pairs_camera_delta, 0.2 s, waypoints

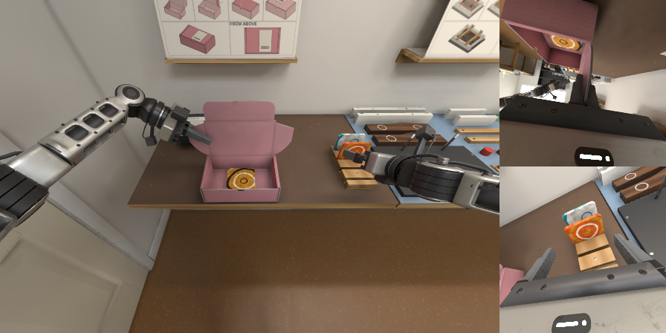R 336 -28 539, 1 -26 96, 99 15 3, 110. L -124 -81 552, 82 38 43, -1 -74 68, 3. Base. Head 0 47. Camera 481, 0 -68 -73

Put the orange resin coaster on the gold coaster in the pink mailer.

R: position x=+10 y=+5 z=+8 rotation rx=+1.5 ry=+0.9 rz=-9.3 | L: position x=+0 y=+0 z=+0 rotation rx=+0.1 ry=+0.0 rz=+0.1 grip=-2 | base forward=+0 left=+0 turn_left=+0.0 | head pan=-0.8 tilt=-0.8
